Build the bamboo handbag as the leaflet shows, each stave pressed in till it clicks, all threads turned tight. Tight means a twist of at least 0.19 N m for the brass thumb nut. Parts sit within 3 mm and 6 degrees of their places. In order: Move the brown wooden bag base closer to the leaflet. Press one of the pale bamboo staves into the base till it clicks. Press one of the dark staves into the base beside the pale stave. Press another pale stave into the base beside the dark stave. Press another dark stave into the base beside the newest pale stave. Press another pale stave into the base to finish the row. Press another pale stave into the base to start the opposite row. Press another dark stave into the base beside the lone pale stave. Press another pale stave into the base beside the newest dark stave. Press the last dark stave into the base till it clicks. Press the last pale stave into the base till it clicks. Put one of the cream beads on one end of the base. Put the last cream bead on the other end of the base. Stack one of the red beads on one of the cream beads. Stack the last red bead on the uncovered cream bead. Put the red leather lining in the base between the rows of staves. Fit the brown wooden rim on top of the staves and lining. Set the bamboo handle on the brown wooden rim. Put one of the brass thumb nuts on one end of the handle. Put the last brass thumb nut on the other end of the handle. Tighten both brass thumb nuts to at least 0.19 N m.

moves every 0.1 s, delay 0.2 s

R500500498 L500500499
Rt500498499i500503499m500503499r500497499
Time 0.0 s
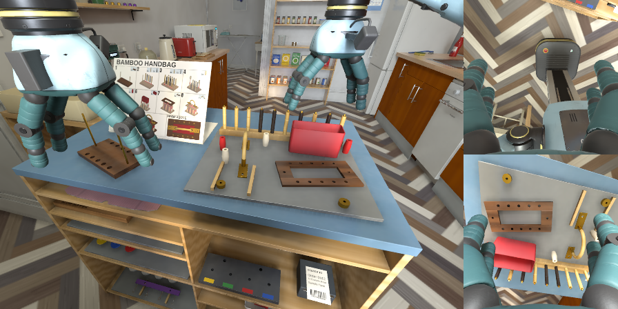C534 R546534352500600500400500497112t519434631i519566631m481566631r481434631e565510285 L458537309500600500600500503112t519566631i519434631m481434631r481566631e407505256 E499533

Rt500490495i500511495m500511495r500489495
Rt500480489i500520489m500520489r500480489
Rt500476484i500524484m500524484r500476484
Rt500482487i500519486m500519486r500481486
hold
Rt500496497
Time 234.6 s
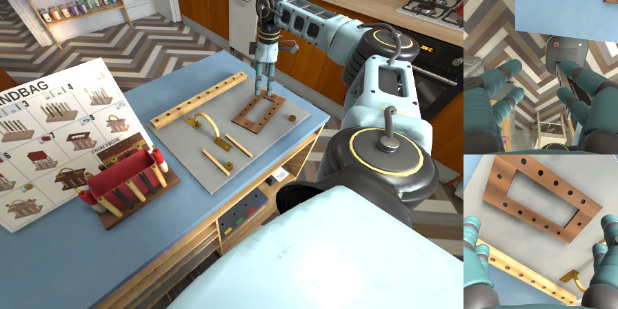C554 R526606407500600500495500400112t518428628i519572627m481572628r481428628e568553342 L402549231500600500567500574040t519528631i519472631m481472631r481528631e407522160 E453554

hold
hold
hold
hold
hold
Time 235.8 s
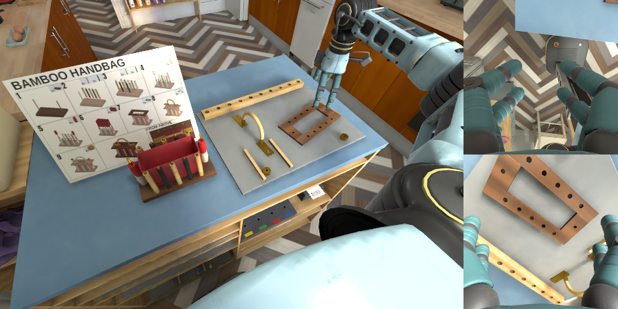C554 R573605393500600500485500401112t518428628i519572627m481572628r481428628e596553320 L405549258500600500585500553040t519528631i519472631m481472631r481528631e390522189 E469554

R502549495500453500500
R502560496500461500500
R501555497501474500500
R500540498501486500500
R500521498501494500500
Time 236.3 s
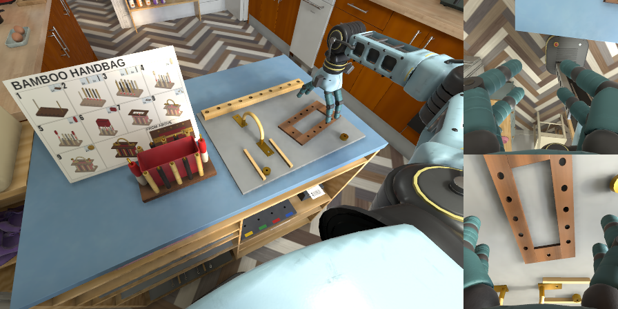C554 R573621391500600499554499416112t518428628i519572627m481572628r481428628e596556319 L405549258500600500585500553040t519528631i519472631m481472631r481528631e390522189 E469554

hold
hold
hold
hold
hold
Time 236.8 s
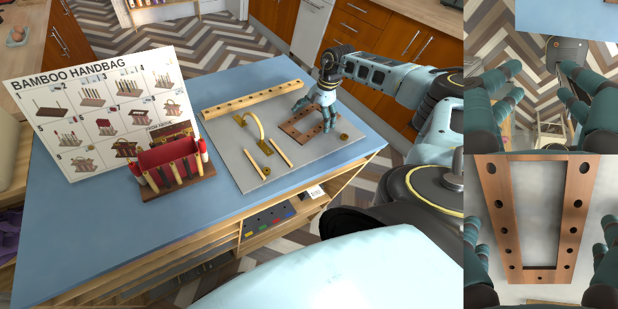C554 R574632391500600500565500424112t518428628i519572627m481572628r481428628e595558320 L405549258500600500585500553040t519528631i519472631m481472631r481528631e390522189 E469554

hold
R499499499
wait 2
R499504499
R499509500
R499511500
R499509500
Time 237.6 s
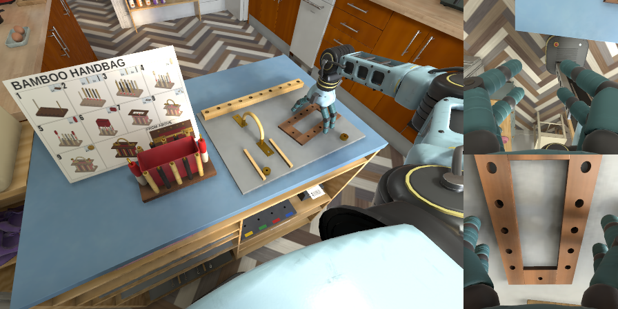C554 R573633391500600500564500423112t518428628i519572627m481572628r481428628e595558320 L405549258500600500585500553040t519528631i519472631m481472631r481528631e390522189 E469554

R500505499
hold
hold
hold
R500499499500501501500
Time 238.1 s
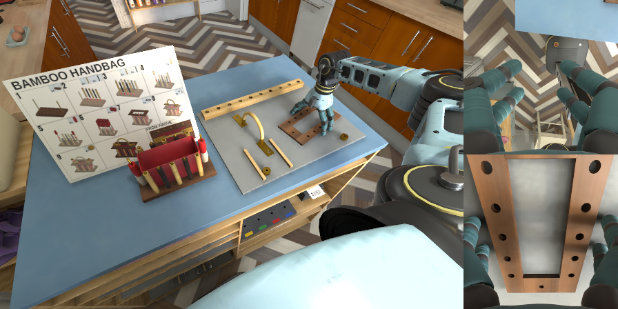C554 R573636391500600500564500424112t518428628i519572627m481572628r481428628e594560321 L405549258500600500585500553040t519528631i519472631m481472631r481528631e390522189 E469554

hold
hold
Rt500507503i500495503m500495503r500506503
Rt500512503i500489503m500489503r500512503
Ri500489503m500489503
Rt500504502i500494503m500493503r500506503
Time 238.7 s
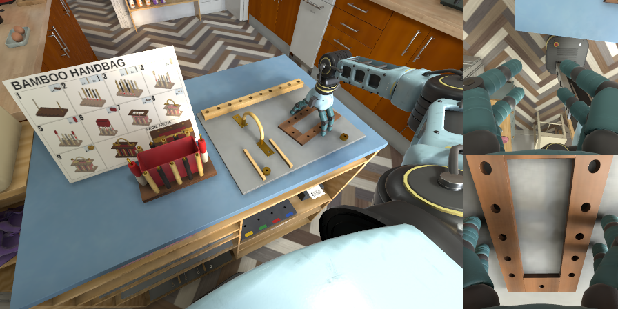C554 R573636391499600500564500423112t518429628i519572628m481571628r481429628e594559321 L405549258500600500585500553040t519528631i519472631m481472631r481528631e390522189 E469554

Rt500510503i500486505m500484504r500514504
Rt500516504i500477506m500476505r500522505
Rt500516503i500476505m500475505r500523504
hold
hold
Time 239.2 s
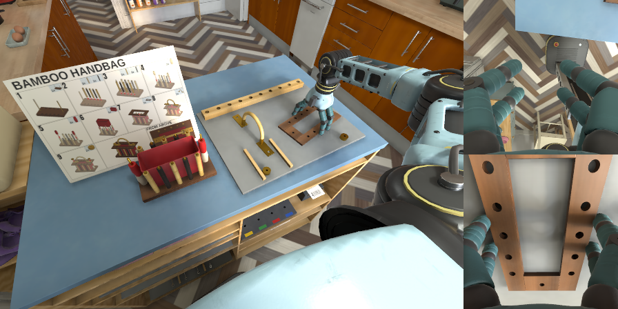C554 R573635392499600500564500423109t518438631i519564631m481563631r481438631e594559321 L405549258500600500585500553040t519528631i519472631m481472631r481528631e391522189 E469554

R500490499
R499476499
R494453497500501500500
R488436493
R475427488500503499500
R462430483500503500500
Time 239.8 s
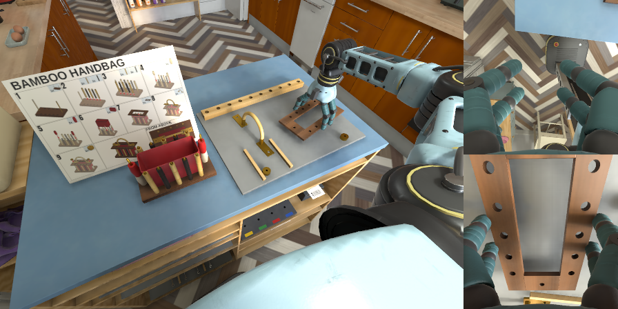C554 R572626391499600500563500423109t518439631i519564631m481563631r481438631e596557319 L405549258500600500585500553040t519528631i519472631m481472631r481528631e390522188 E469554

R447443477500504500500
R436458473499504500500e491493510
R429474469499504500500e486495515
R425485468499504500500
R423493466499504500500
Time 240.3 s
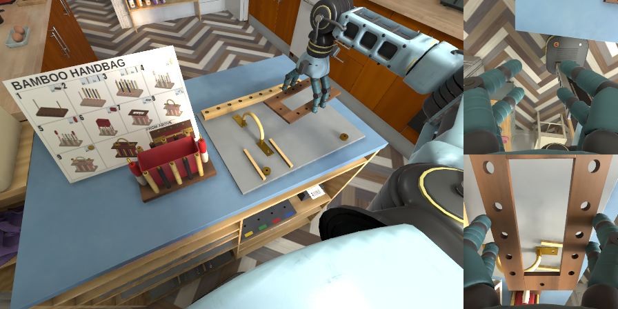C554 R552601383500600501559501419109t518439631i519563631m481563631r481438631e597553319 L405549258500600500585500553040t519528631i519472631m481472631r481528631e390522189 E469554

R421497466499504501500
R421499465499504501500
R421499465499504501500
R421499465499504501500e451502524
R422499466500504501500e446499522
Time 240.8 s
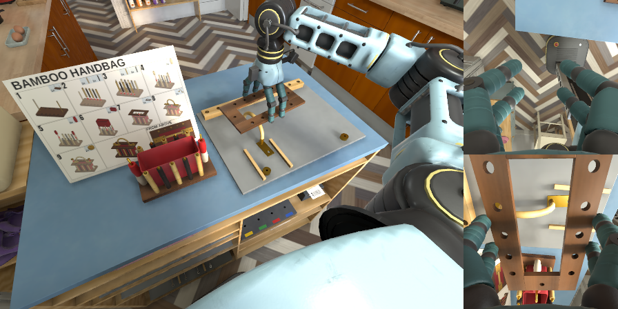C554 R519598368501600500554500416109t518439631i519563631m481563631r481438631e586553327 L405549258500600500585500553040t519528631i519472631m481472631r481528631e391522189 E469554

R422499466500504501500
R422499466500503501500
R422499465500503501500
R423499466500504501500
R426499467500504501500
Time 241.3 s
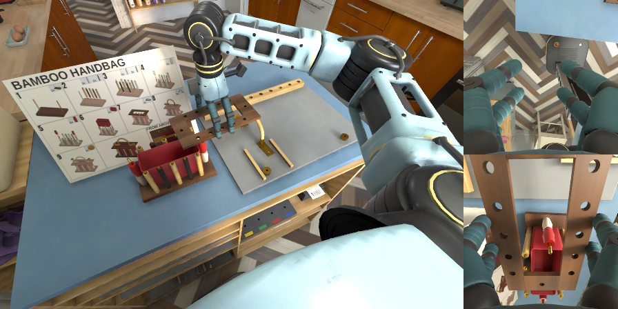C554 R486598353501600500549500413109t518439631i519563631m481563631r481438631e562553336 L406549258500600500585500553040t519528631i519472631m481472631r481528631e391522189 E469554

R433501470500504501500
R452507477
R472512486
R489511494
hold
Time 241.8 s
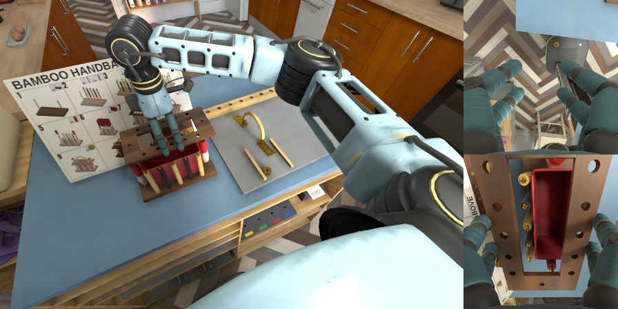C554 R458599341501600500544499410109t518439631i519563631m481563631r481438631e535553335 L406549258500600500585500553040t519528631i519472631m481472631r481528631e391522189 E469554

hold
hold
hold
hold
hold
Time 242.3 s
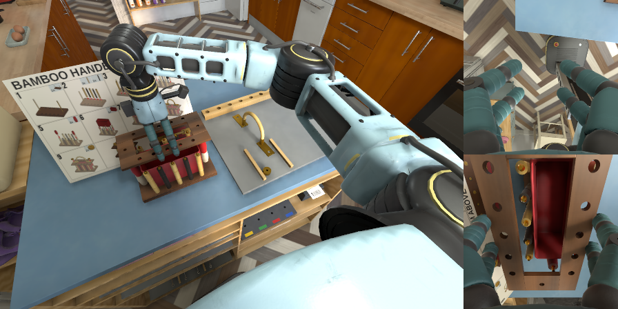C554 R456602340500600500544500410109t518439631i519563631m481563631r481438631e532554334 L406549258500600500585500553040t519528631i519472631m481472631r481528631e391522189 E469554

hold
R503499500
hold
hold
hold
hold
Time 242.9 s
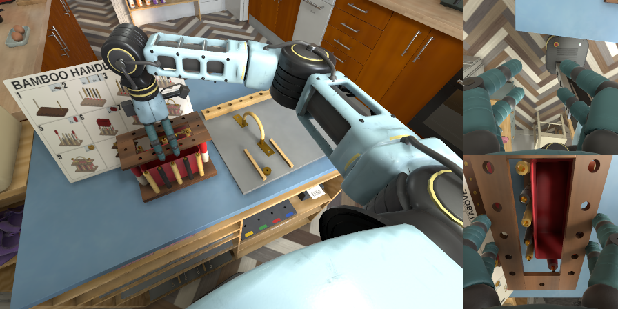C554 R456602340500600500544500410109t518439631i519563631m481563631r481438631e532554334 L406549258500600500585500553040t519528631i519472631m481472631r481528631e391522189 E469554

R502500497
R503499495
R504499494
R504499494t500516503i500478504m500475504
R504499494500501500500
R504499494
R504499494
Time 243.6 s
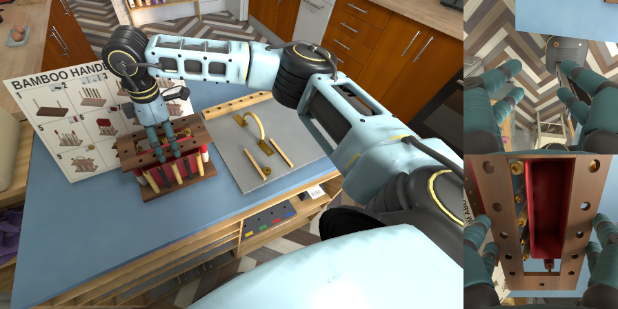C554 R457602338500600500544500410108t518439631i519563631m481563631r481438631e533554335 L406549258500600500585500553040t519528631i519472631m481472631r481528631e391522189 E469554

R504499494
R504499493
R504499493
R503501495
R502503498
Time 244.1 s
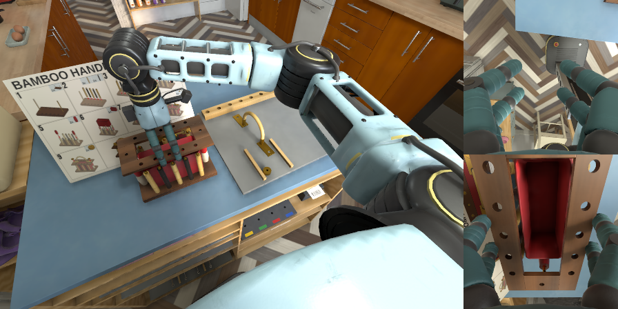C554 R458602336500600500543500410108t518439631i519563631m481563631r481438631e534555335 L406549258500600500585500553040t519528631i519472631m481472631r481528631e391522189 E469554

R501505499
R501506500500500501500
R501506500
R502505500
R502505499
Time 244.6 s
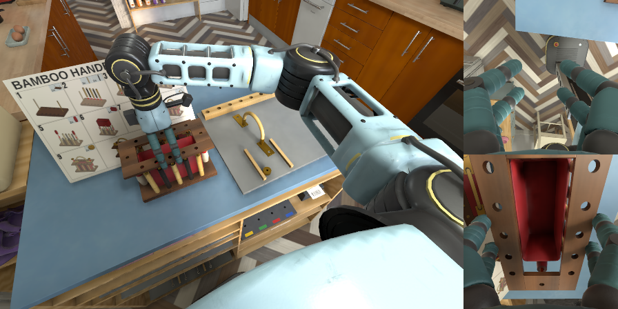C554 R458604335500600500543500410108t518439631i519563631m481563631r481438631e535555335 L406549258500600500585500553040t519528631i519472631m481472631r481528631e391522189 E469554

R502505499
R501506499
R501506500
R501506499
R501505499
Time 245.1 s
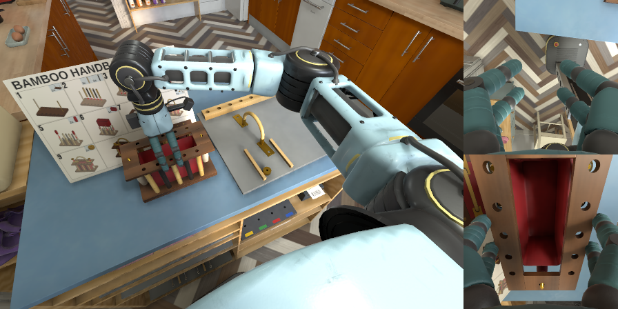C554 R458606335499600500543500410108t518439631i519563631m481563631r481438631e535557335 L406549258500600500585500553040t519528631i519472631m481472631r481528631e391522189 E469554

R502505499
R502505500
hold
R501499499
R501499500
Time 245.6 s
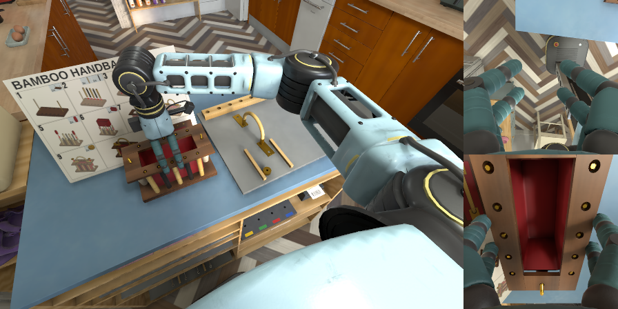C554 R458609335499600500543500410109t518439631i519564631m481563631r481438631e535558335 L406549258500600500585500553040t519528631i519472631m481472631r481528631e391522189 E469554

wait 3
Ri500479505m500475505r500521504
Rt500514503i500482504m500479504r500518503
R502499499t500506501i500493502m500491502r500507502
R502498499t500499500i500501500m500501500r500499500
Rt500497500i500502500m500503500r500497500
R501497500t500495500i500504499m500504499r500495499
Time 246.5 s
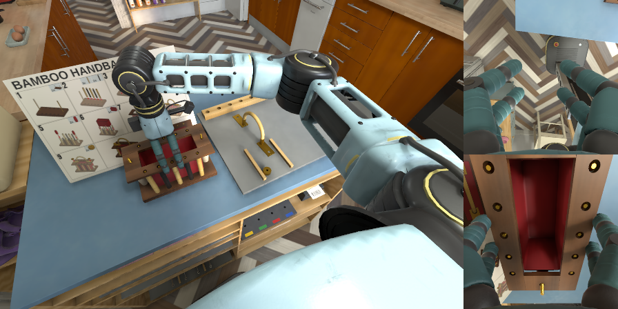C554 R458609335499600500543500410109t518438631i519564631m481564631r481438631e535558335 L406549258500600500585500553040t519528631i519472631m481472631r481528631e391522189 E469554

R501494500t500487495i500511494m500511495r500488495
R501490500t500490495i500509495m500509495r500490495
R501487499
R501486499i500502499m500502499
R502490499
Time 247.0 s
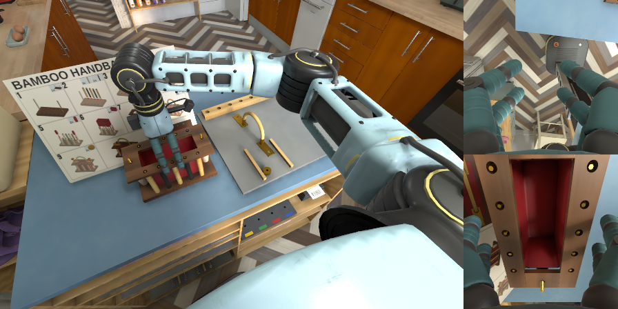C554 R458607335499600500543500410112t518427627i519573627m481573627r481428628e535557335 L406549258500600500585500553040t519528631i519472631m481472631r481528631e391522189 E469554

hold
hold
hold
R509494506500505499500t500510505i500489505m500488505r500510505
R519488513501512497500t500513505i500487505m500485505r500513505
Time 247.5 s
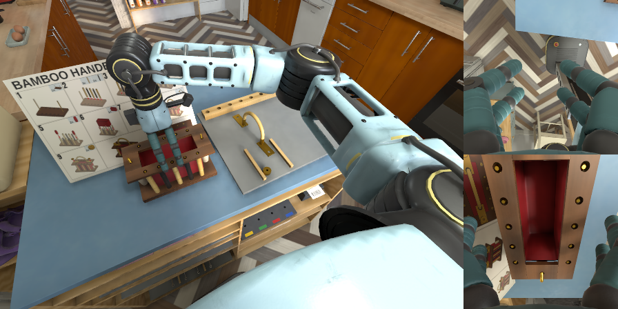C554 R458603335499600500543500410112t518425626i519575626m481575626r481425626e535556335 L406549258500600500585500553040t519528631i519472631m481472631r481528631e391522189 E469554

R538486527501524494500t500512504i500488504r500512504
R554489539502534491500t500510502i500490502m500490502r500509502
R566492547501541489500t500513501i500486501m500487501r500513501
R570492550500543488500t500512500i500487500m500488500r500512500e534486502 Le500499502
R570492551498544487500t500510500i500488500m500489500r500511500e529482500
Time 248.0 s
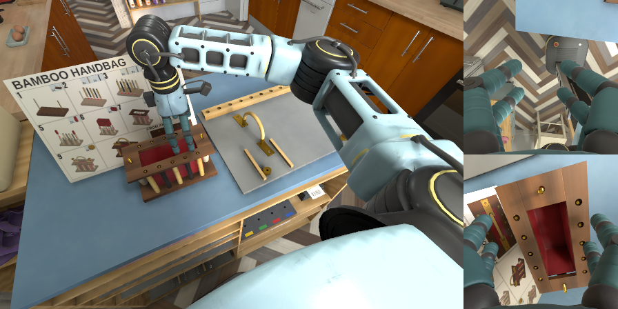C554 R472599345507600501514500401103t518441631i519561631m481559631r481439631e542554337 L406549258500600500585500553040t519528631i519472631m481472631r481528631e391522189 E469554

R570492551497544487500t500510500i500489500m500489500r500511500e523479499
R569496551495545488500t500511500i500488500m500489500r500511500e518487498
R568503550494545489500t500511500i500488500m500489500r500511500e509491499
R558521543493542490500t500511500i500488500m500489500r500511500e498502500
R546538533494537491500t500511500i500488500m500489500r500511500
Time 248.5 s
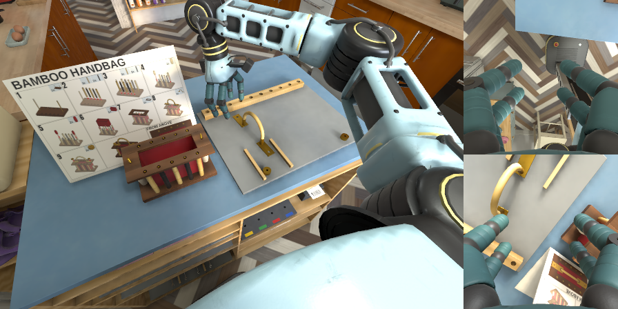C554 R501596368521597486450499414066t518459632i519542631m481542631r481457631e555547337 L406549258500600500585500553040t519528631i519472631m481472631r481528631e391522189 E469554

R528542519496527494500t500511500i500488500m500488500r500512500
R514534509498517496500t500506500i500495500m500495500r500510500
R505520502t500504500i500495500m500494500r500506500
Rt500503499i500496499m500496499r500503499
Rt500501500i500498500r500502500
